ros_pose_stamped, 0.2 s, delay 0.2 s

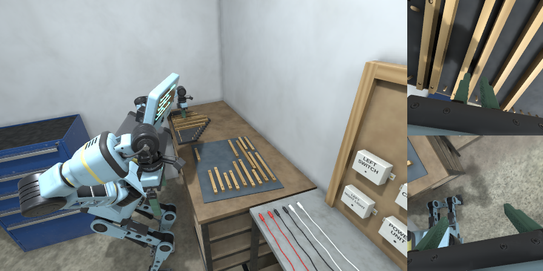R 272 -418 284, 0 0 -100, 0 -100 0, 110. L 271 650 73, -4 -1 -100, 36 -93 -1, 21. Base. Camera 429 -890 759, -1 87 -50, 100 -4 -8
right_pose: {position: {x: 0.2717, y: -0.4185, z: 0.2835}, orientation: {x: -1.000, y: 0.001, z: -0.001, w: 0.001}}
right_gripper: {position: 0.1100}
left_pose: {position: {x: 0.2714, y: 0.6498, z: 0.0728}, orientation: {x: 0.983, y: 0.184, z: -0.020, w: 0.001}}
left_gripper: {position: 0.0207}
base: {forward: 0.0000, left: 0.0000, turn_left: 0.000}

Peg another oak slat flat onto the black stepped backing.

right_pose: {position: {x: 0.2716, y: -0.4184, z: 0.2835}, orientation: {x: -1.000, y: 0.001, z: -0.001, w: 0.001}}
left_pose: {position: {x: 0.3134, y: 0.5559, z: 0.0727}, orientation: {x: 0.962, y: 0.271, z: -0.020, w: 0.001}}
base: {forward: 0.0000, left: 0.0001, turn_left: 0.000}
